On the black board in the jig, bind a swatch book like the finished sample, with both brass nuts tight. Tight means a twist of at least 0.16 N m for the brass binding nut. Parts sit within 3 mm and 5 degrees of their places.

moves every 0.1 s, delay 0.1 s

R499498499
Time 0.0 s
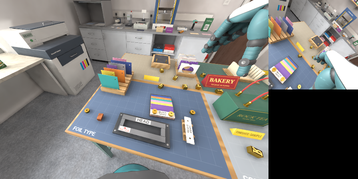C545 R555524306500600500494500600096t515488623i521606624m504606625r487607622l472604602e590484210 E496533

R499497499
R499493498e503496499
R499487497e502489498
R499481497501500500500e502482497
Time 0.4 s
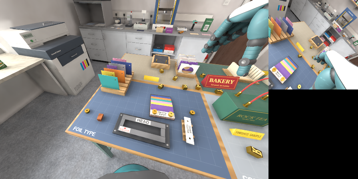C544 R555524306500600500494500600096t515488623i521606624m504606625r487607622l472604602e590484210 E496533

R498478497e502478498
R499475498e501475498
R499471499e500474498
R499471498501500500500e501476496
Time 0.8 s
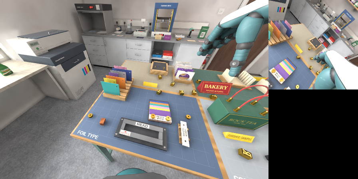C542 R555525311500600501493499600096t515488623i521606624m504606625r487607622l472604602e589485214 E496533

R499471495502500500500e503478493
R500470492503500500500e504479490
R500468490e504479489
R499468490502500500500e504480489
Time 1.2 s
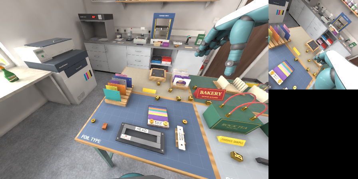C540 R555524313500600503493497600096t515488623i521606624m504606625r487607622l472604602e588487216 E496533

R499470492503500500500e504480490
R499470492503500500500e504480490
R499468492502500500500e504479490
R499468492502500500500e503479491
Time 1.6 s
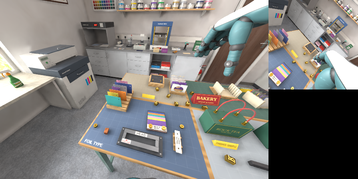C538 R555522314499600507493493600096t515488623i521606624m504606625r487607622l472604602e588488216 E496533

R499470493502500500500e504479492
R499471493502500500500e504480492
R499470494502500500500e503480492
R499472495e503481493
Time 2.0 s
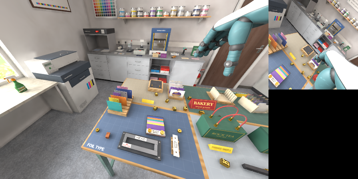C536 R555520315499600510493490599096t515488623i521606624m504606625r487607622l472604602e588489216 E496533

R498473495501500500500e503481494
R498476496501500500500e504481495
R499474496e504480495
R499473496501500500500e504480495
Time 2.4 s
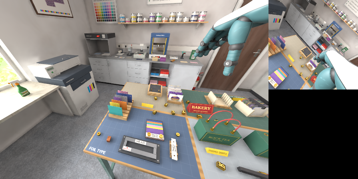C535 R555519316499599511493488599096t515488623i521606624m504606625r487607622l472604602e588490216 E496533

R499473497e504480496
R498475498501500500500e504480496
R498474498501500500500e504480497
R499476498e505480497
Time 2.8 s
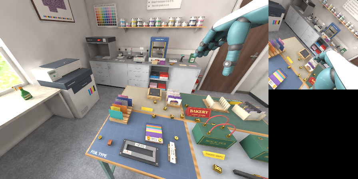C534 R555518316499599513493487599096t515488623i521606624m504606625r487607622l472604602e588489215 E496533

R499480499e507481498
R498486500e507486500
R498492501e505493500
R498497501500500500500
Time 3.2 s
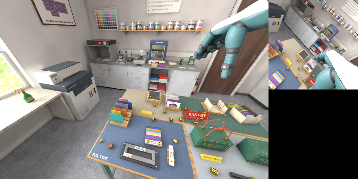C533 R555519317499599513494487599096t515488623i521606624m504606625r487607622l472604602e589491216 E496533

hold
hold
hold
hold
hold
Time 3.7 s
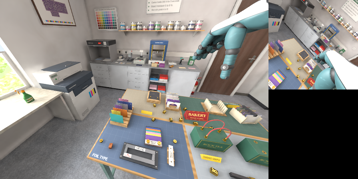C533 R554519317499599513494487599096t515488623i521606624m504606625r487607622l472604602e589490216 E496533

Rr500499500
Ri501500500m501500500r500482501l500495503
Ri502500500r501452490l503467506
Ri502500500m502500500r502439461l507440489
Rr502458450l507444459
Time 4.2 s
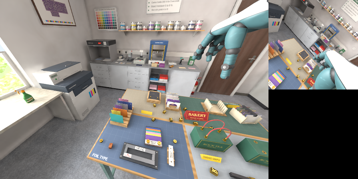C533 R555519317499599513494487599096t515488623i523605624m505606625r488569617l474581609e589490216 E496533

Rl502473455
Rr501498482l501496474
Rl500501491
Rr500500495l500500496
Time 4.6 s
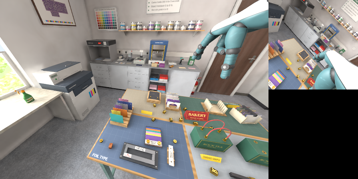C533 R555519317499599513494486599096t515488623i523606624m506606625r490540569l478539564e589490216 E496533

Rr500500498l500501497
R497498502500500502500
R495498503501501504500
R493499504501502507500
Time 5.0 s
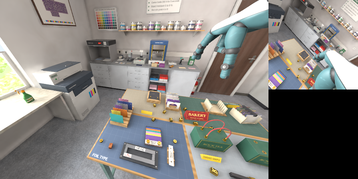C533 R554519317497599514494486599096t515488623i523606624m506606625r490540566l478539560e589490216 E496533

R491498505501502509500
R490498506500502511500
R488497507500503514500
R487496508500504517500
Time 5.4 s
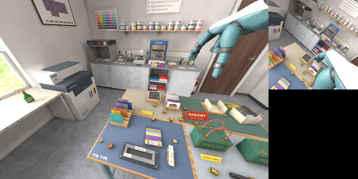C533 R551519319484598515499485599096t515488623i523606624m506606625r490540566l478539560e591491217 E496533

R485495508500505519500
R484494509500506522500
R484492510499506524500
R484490510498506527500
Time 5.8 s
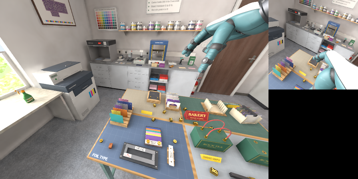C533 R543516322455588517512487598096t515488623i523606624m506606625r490540566l478539560e597495221 E496533

R485489510496507530500
R486487511495508532500
R488485512494508534500
R489483513493508536500
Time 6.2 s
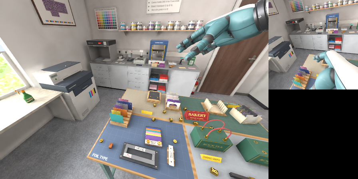C533 R538511326427566519524499597096t515488623i523606624m506606625r490540566l478539560e602499224 E496533

R492481513491508538500
R496480514489508540500
R501480515487508541500
R505481516485508543500
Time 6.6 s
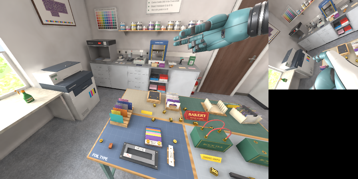C533 R535501332404515524527531591096t515488623i523606624m506606625r490540566l478539560e611509231 E496533

R510482517483508545500
R514484519481507547500
R519488521479506548500
R523493523478506549500
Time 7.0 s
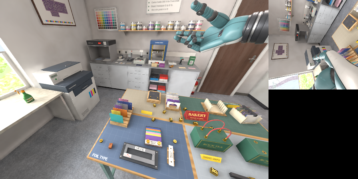C533 R541494338412467534508561579096t515488623i523606624m506606625r490540566l478539560e616517235 E496533

R527497524477506549500
R530503525476505551500
R531510525475503552500
R531518525474503552500
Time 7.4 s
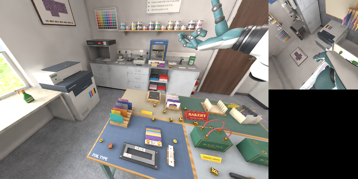C533 R554493348452433557463574557096t515488623i523606624m506606625r490540566l478539560e622530241 E496533

R531525526473502553500
R530532525473502552500e505539513
R531537524473503554500e503539512
R537540524475507554500
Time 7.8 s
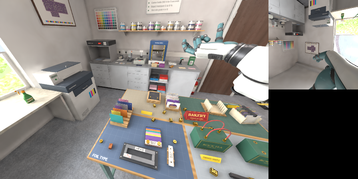C533 R570506359504443582418545535096t515488623i523606624m506606625r490540566l478539560e625547247 E496533

R549536523479513553500
R558534520483519550500
R559534516485522546500e497533509
R555538511487522545500e494528510
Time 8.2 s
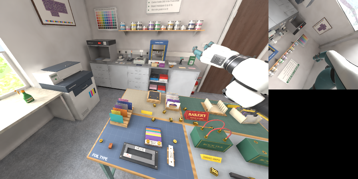C533 R596525368552493585415485550096t515488623i523606624m506606625r490540566l478539560e624565252 E496533

R550542507488522543500
R542548503489522542500
R536549499489522541500
R527552497489522541500
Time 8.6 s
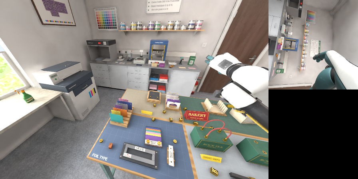C533 R614543369564536567448456573096t515488623i523606624m506606625r490540566l478539560e621575255 E496533

R518553495491522541500
R507550496495521540500
R500543497498520537500
R494536498500518533500
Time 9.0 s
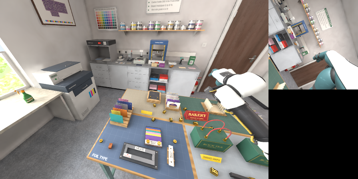C533 R620566366548575545500449586096t515488623i523606624m506606625r490540566l478539560e616586260 E496533

R491533498501517531500
R490530498501517528500
R489528498501517526500
R488526498500516525500
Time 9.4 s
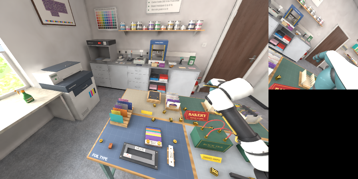C533 R615582365519591537545458579096t515488623i523606624m506606625r490540566l478539560e608598266 E496533

R488524498500515523500
R488522498500515521500
R488520498500515519500
R488518498499513517500
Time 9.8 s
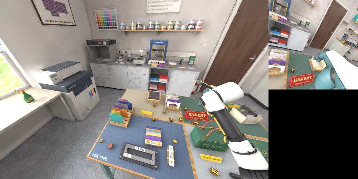C533 R610593365498593536571476566096t515488623i523606624m506606625r490540566l478539560e602604268 E496533

R489515498499512515500
R490513497499511513500
R491512497500510511500
R491511498499509510500
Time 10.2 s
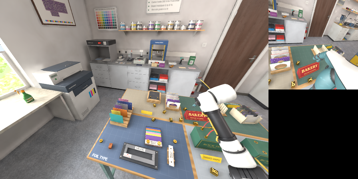C533 R606599364485592536584492554096t515488623i523606624m506606625r490540566l478539560e598608270 E496533

R492508498499508508500
R493505498499506506500
R495504498500505505500
R496503499500503504500
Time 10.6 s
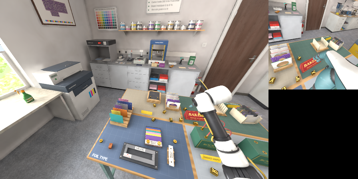C533 R604602363480591537589500546096t515488623i523606624m506606625r490540566l478539560e595610271 E496533

hold
hold
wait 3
R498497499500501500500
R497496499
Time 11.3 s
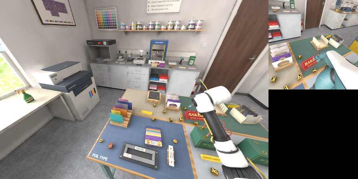C533 R603603363479590537589503545096t515488623i523606624m506606625r490540566l478539560e595610271 E496533

hold
hold
hold
Rt500509501i500488501m500491500
Rt500512501i500485501m500488500
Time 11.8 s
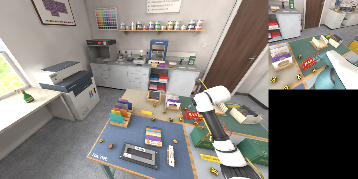C533 R603602363479590537590503544096t515488623i523605625m506606625r490540566l478539560e594611272 E496533

Rt500514501i500487500m500488500
Rt500512500i501489500m500488500
Rt500512500i501488500m500488500
Rt500512500i500488500m500488500
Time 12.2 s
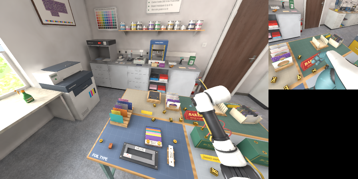C533 R603602363479590537590503544071t515504625i523588625m506591625r490540566l478539560e594611272 E496533

Rt500511500i500488500m500488500
Rt500510500i500488500m500488500
Rt500509500i500488500m500488500
Rt500509500i500489500m500488500
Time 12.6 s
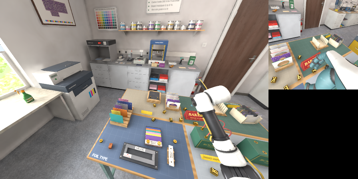C533 R603602363479590537590503544038t515519624i524570626m506573625r490540566l478539560e594611272 E496533

Rt500510500i500494500m500489500
Rt500510500i500496500m500494500
Rt500503499i499497499m500498499
Rt501514495i499492497m500492496r500501498l501500498
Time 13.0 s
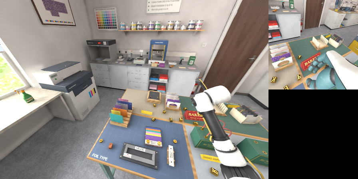C533 R603602363479590537590503544017t515529625i524561626m506562626r490540566l478539560e594610272 E496533

Rt500503499i500498499m500498499r500500499l501500500
Rt501512497i499495499m500495499r500500498l500500498
Rt502519493i498491497m499492497r500500497l500500497
Rt503522490i498490496m499489495
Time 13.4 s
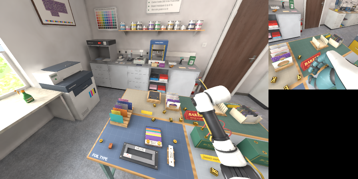C533 R603602363479590537590503544004t516538622i523556624m506557624r490540565l479539559e594610272 E496533

Rt499489504i501507502m501506503r500500502l500500502
Rm501509504r500500502l500500502
Rr500500502 B500502498
Rr500500501l500500501 B499508494
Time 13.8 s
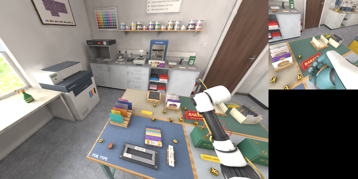C533 R603602363479590537590503544005t515538623i523558625m506558625r490540565l478539558e594610272 E496533

B498515488
Rr500500501 B497521483
B497527479
B497533474
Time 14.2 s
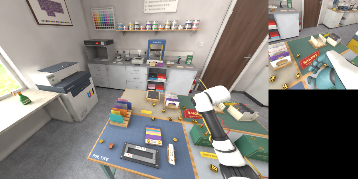C533 R602602363479590537590503544012t515533624i523560625m506561625r490540566l478539559e591611271 E496533

B496538469
B495543465
B495549461
B496553458
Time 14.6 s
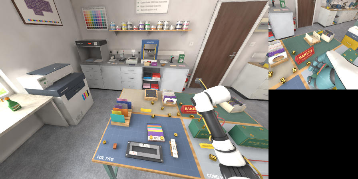C533 R602602363479590537590503544012t515533624i523560625m506561625r490540566l478539559e591611270 E496533

B495557455
B495560452
B495562450
R499499500 B495564448
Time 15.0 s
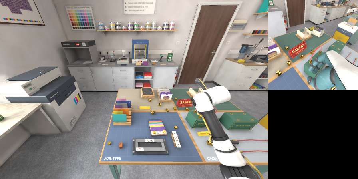C533 R602602363479590538590503544012t515533624i523560625m506561625r490540566l478539559e593611273 E496533

B494566447
B494567447
B494566447
B495566447
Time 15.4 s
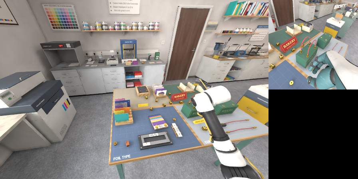C533 R602602363479590538590503544012t515533624i523560625m506561625r490540566l478539559e594611272 E496533

B495564449
B495563450
B495561451
B495557454
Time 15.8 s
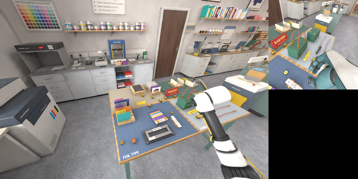C533 R603602363479590538590503544012t515533624i523560625m506561625r490540566l478539559e592610270 E496533

B495554457
B495548461
B495544465
B496539468
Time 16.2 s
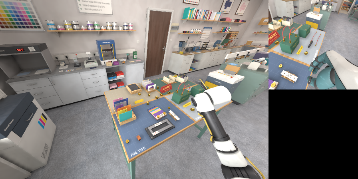C533 R603602363479590538590503544012t515533624i523560625m506561625r490540566l478539559e596610272 E496533

B497533473
B497528478
B497522483
B498515487
